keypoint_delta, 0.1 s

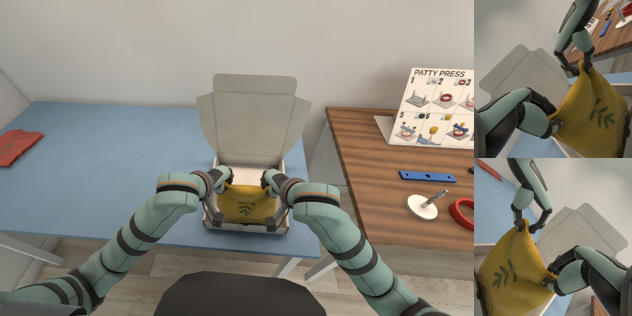R 82 486 285, -7 98 19, -33 -21 92, 4, tips 14 33 104, 19 48 105, 4 50 105. L -32 485 294, 10 98 18, -48 20 -85, 4, tips 14 -34 103, 17 -51 105, 4 -51 104. Base. Head 5 50. Camera 715, 0 78 63, 100 0 0

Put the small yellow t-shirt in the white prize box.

R501517519500500502503502494t501518492i498485494m500493497 L503517519499499501495502493t501485494i500513495m500504498 E501500
